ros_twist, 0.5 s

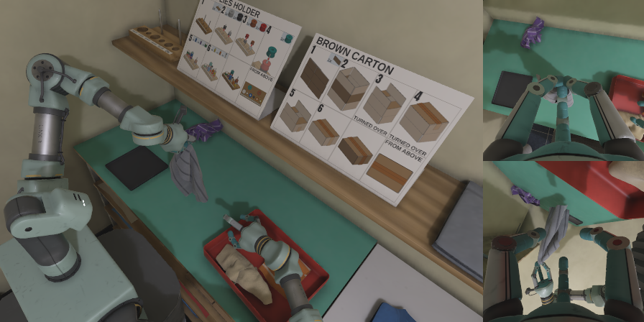R 479 -52 155, 13 90 -41, -99 14 0, 61, tips 0 -39 146, 33 19 147, -33 19 146. L 503 207 332, 67 21 -72, 56 -78 29, 0, tips 0 6 147, 5 -3 148, -8 -7 148. Base. Camera 47 -437 1043, 53 46 -71, 70 -71 6

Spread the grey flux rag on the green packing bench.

right_twist: {linear: {x: 0.000, y: 0.001, z: 0.000}, angular: {x: 0.00, y: 0.00, z: 0.00}}
right_gripper: {position: 0.061}
right_thumb: {thumb_x: 0.000, thumb_y: 0.000, thumb_z: 0.000}
right_index: {index_x: -0.003, index_y: 0.000, index_z: 0.000}
right_middle: {middle_x: 0.002, middle_y: -0.001, middle_z: -0.001}
left_twist: {linear: {x: -0.014, y: 0.000, z: 0.022}, angular: {x: -0.10, y: 0.22, z: -0.50}}
left_gripper: {position: 0.042}
left_thumb: {thumb_x: 0.000, thumb_y: 0.000, thumb_z: 0.000}
left_index: {index_x: 0.000, index_y: 0.000, index_z: 0.000}
left_middle: {middle_x: 0.000, middle_y: 0.000, middle_z: 0.000}
cmd_vel: {linear: {x: 0.000, y: 0.000}, angular: {z: 0.000}}
